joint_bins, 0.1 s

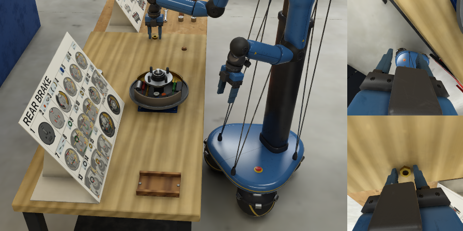R joints 39 11 91 0 -102 -98, 410 -478 873, 0 0 -100, 87 -50 0, 44. L joints 5 -9 127 0 -105 0, 402 244 949, 21 2 -98, 9 -100 0, 65. Torso joints 754. Base. Camera 1225 1487 2038, -33 -70 -63, -90 43 -1

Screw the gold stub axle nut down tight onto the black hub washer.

128 128 128 128 128 128 10 128 128 128 128 128 128 175 128 128 128 128
